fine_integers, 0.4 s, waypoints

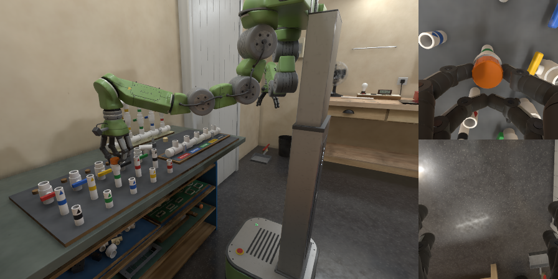R 260 -544 163, 0 0 -100, 99 -16 0, 126, tips 18 -74 147, 18 74 147, -18 74 147, -18 -74 147. L 437 576 113, 1 3 -100, 97 26 1, 23, tips 19 18 146, 18 -21 145, -18 -6 142, -18 6 142. Base. Camera -234 993 417, 52 -79 -31, -84 -54 -2
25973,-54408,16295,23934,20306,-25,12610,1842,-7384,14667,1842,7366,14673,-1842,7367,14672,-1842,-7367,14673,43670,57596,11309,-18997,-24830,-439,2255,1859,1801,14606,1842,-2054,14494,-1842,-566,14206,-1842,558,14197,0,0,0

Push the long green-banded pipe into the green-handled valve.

26085,-54239,16392,23933,20305,-54,12610,1842,-7381,14669,1842,7362,14675,-1842,7362,14675,-1842,-7362,14675,43538,57409,10513,-19118,-24962,-9,752,1843,-114,13822,1842,615,13518,-1842,447,13687,-1842,-459,13676,-3,5,1
